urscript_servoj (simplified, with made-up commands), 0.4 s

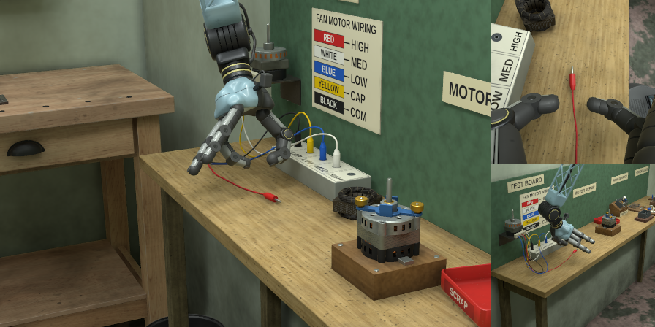R joints 17 73 20 88 -73 58 -121, 704 -186 59, -17 -55 -82, -98 16 10, 39, tips 0 -32 158, 30 125 157, 0 30 160, -30 125 156. Torso joints 796. Camera -238 -1357 522, 59 76 -29, 78 -62 -3
servoj([0.2960, 1.2770, 0.3447, 1.5381, -1.2672, 1.0110, -2.1069])
rq_move(190)
set_thumb([0.000, -0.032, 0.158])
set_index([0.030, 0.125, 0.157])
set_middle([0.000, 0.030, 0.160])
set_ring([-0.030, 0.125, 0.156])
set_torso([0.796])

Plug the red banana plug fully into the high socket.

servoj([0.3008, 1.2963, 0.3306, 1.5297, -1.2790, 0.9933, -2.1035])
rq_move(207)
set_thumb([0.000, -0.027, 0.158])
set_index([0.030, 0.124, 0.158])
set_middle([0.000, 0.025, 0.160])
